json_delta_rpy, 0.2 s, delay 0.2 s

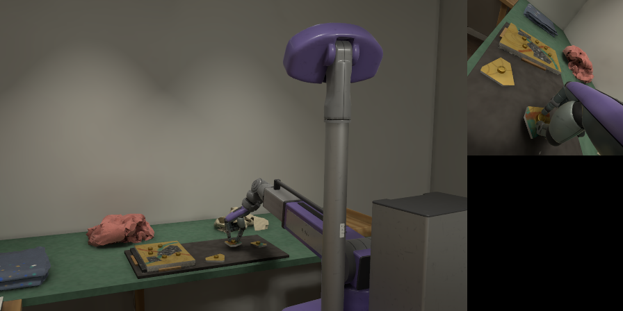R 725 8 53, -1 -2 -100, 57 82 -2, 0, tips 15 37 122, 15 65 123, 7 33 76, -8 30 69, -17 31 60. Base. Camera -836 872 601, 87 -48 -12, -48 -88 0

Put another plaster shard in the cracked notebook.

{"arm": {"position": {"x": 0.5, "y": 2.7, "z": 8.9}, "rotation": {"roll": 0.0, "pitch": 0.1, "yaw": -3.5}}}
